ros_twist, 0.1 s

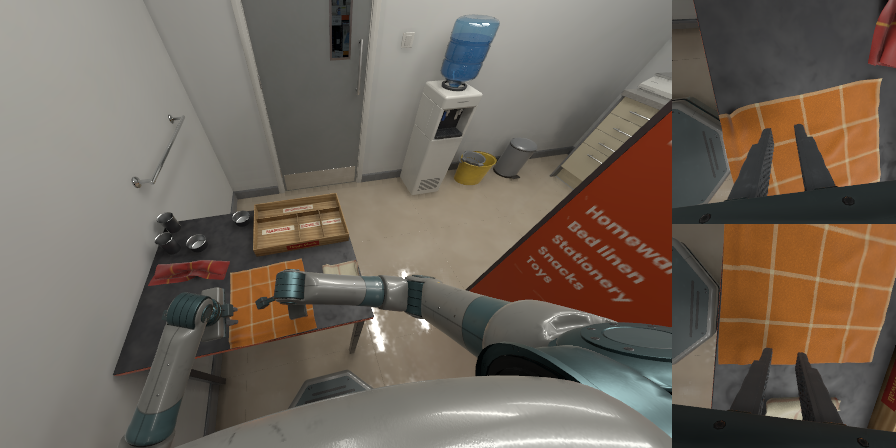R 437 45 876, 25 0 -97, 97 2 25, 31. L 430 267 873, 26 0 -97, 97 3 26, 28. Base. Head -12 50. Camera 129 -15 1634, 62 -13 -77, -21 -98 0

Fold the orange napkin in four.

right_twist: {linear: {x: 0.079, y: 0.026, z: -0.009}, angular: {x: 0.01, y: 0.33, z: 0.02}}
right_gripper: {position: 0.033}
left_twist: {linear: {x: 0.077, y: -0.007, z: -0.007}, angular: {x: 0.00, y: 0.34, z: 0.02}}
left_gripper: {position: 0.028}
cmd_vel: {linear: {x: 0.000, y: 0.000}, angular: {z: 0.00}}
head: {pan: 0.00, tilt: 0.00}
